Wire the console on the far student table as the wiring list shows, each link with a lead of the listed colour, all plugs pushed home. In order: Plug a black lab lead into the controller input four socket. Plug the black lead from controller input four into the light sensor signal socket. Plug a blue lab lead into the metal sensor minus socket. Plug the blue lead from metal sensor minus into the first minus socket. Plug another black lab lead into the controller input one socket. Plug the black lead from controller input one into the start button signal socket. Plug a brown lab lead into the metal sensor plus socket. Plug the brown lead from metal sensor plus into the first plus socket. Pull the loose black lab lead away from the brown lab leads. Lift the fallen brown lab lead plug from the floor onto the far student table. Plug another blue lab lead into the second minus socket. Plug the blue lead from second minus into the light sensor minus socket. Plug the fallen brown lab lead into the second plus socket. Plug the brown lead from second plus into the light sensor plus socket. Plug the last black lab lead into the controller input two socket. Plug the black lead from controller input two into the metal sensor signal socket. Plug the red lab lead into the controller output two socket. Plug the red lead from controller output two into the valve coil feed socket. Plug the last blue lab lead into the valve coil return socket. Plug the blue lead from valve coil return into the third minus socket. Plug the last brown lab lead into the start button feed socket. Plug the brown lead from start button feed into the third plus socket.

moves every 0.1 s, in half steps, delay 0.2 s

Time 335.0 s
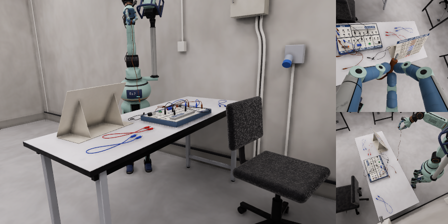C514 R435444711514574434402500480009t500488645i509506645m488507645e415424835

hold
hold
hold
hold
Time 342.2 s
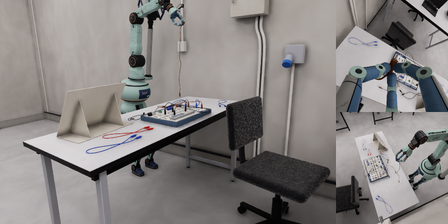C514 R530444755555574461442500419009t500488645i509506645m488507645e432424832

hold
Ri495487493m504489495
hold
hold
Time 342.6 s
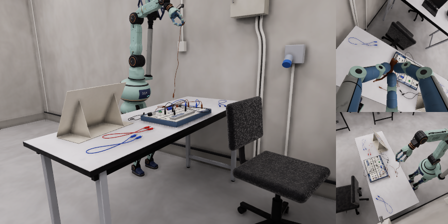C514 R530444755555574461442500419009t500488645i509506645m488507645e432424832

hold
hold
hold
hold
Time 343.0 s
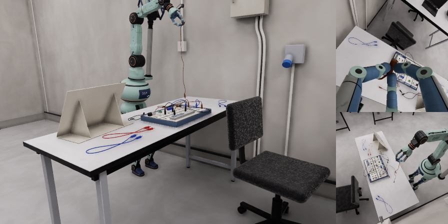C514 R530444755555574461442500419009t500488645i509507645m488507645e432424832

hold
hold
hold
hold
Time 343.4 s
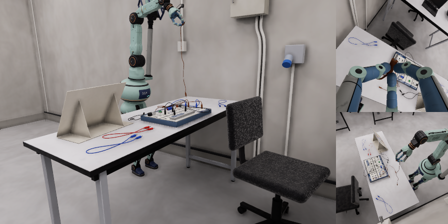C514 R530444755555574461442500419009t500488645i509507645m488507645e432424832

hold
hold
hold
hold
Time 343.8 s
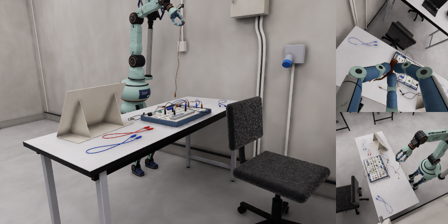C514 R530444755555574461442500419009t500488645i509507645m488507645e432424832

hold
hold
hold
hold
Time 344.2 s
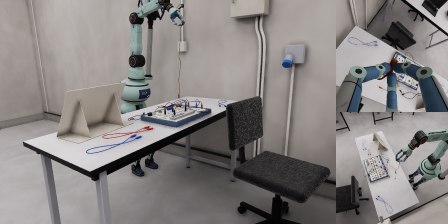C514 R530444755555574461442500419009t500488645i509507645m488507645e432424832

hold
hold
hold
hold
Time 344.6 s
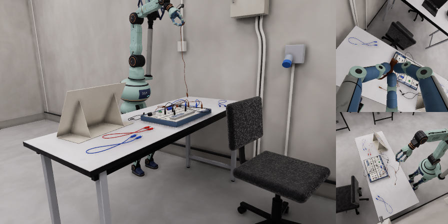C514 R530444755555574461442500419009t500488645i509507645m488507645e432424832

hold
hold
hold
hold
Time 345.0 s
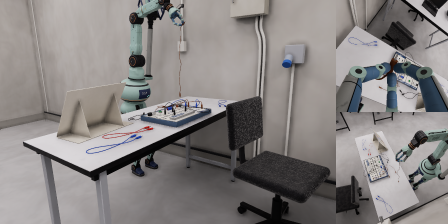C514 R530444755555574461442500419009t500488645i509507645m488507645e432424832

hold
hold
hold
hold
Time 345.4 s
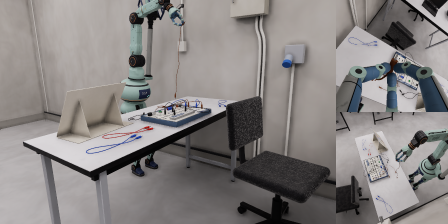C514 R530444755555574461442500419009t500488645i509507645m488507645e432424832

hold
hold
hold
hold
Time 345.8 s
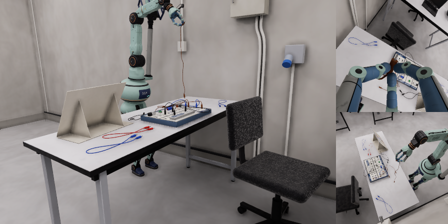C514 R530444755555574461442500419009t500488645i509507645m488507645e432424832

hold
hold
hold
hold
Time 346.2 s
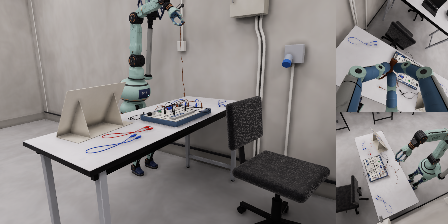C514 R530444755555574461442500419009t500488645i509507645m488507645e432424832

hold
hold
hold
hold
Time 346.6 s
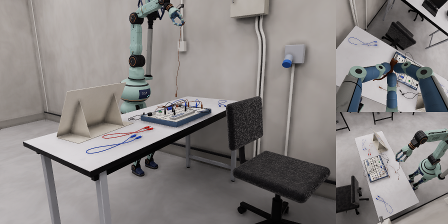C514 R530444755555574461442500419009t500488645i509507645m488507645e432424832

hold
hold
hold
hold
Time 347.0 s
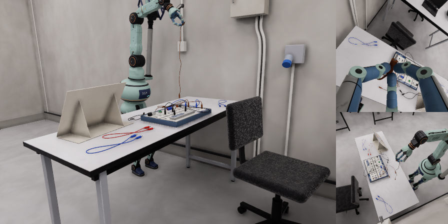C514 R530444755555574461442500419009t500488645i509507645m488507645e432424832

hold
hold
hold
hold
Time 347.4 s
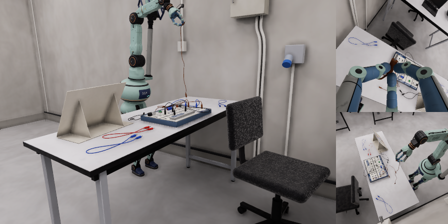C514 R530444755555574461442500419009t500488645i509507645m488507645e432424832

hold
hold
hold
hold
